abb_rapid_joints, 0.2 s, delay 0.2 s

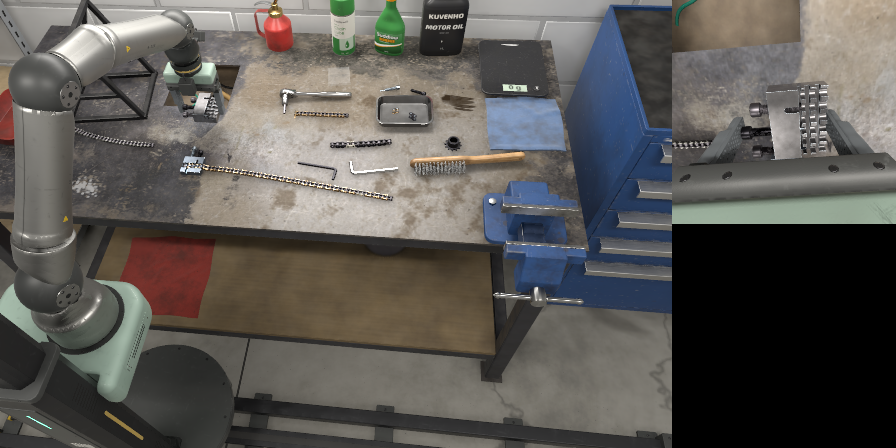R joints 27 26 13 92 -6 63 -13, 550 -162 77, 0 0 -100, 1 -100 0, 89. Torso joints 411. Base. Camera -383 -633 977, 56 10 -82, 11 -99 -4
MoveAbsJ [27.2,25.7,12.8,91.5,-5.9,63.3,-13.4], vmax, fine, tool0;
g_MoveTo 88.9;
Set_torso [410.7];
Set_base [0.0,0.0,0.0];

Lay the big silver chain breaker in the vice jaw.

MoveAbsJ [32.5,22.2,11.5,88.6,-4.4,69.7,-20.1], vmax, fine, tool0;
g_MoveTo 70.0;
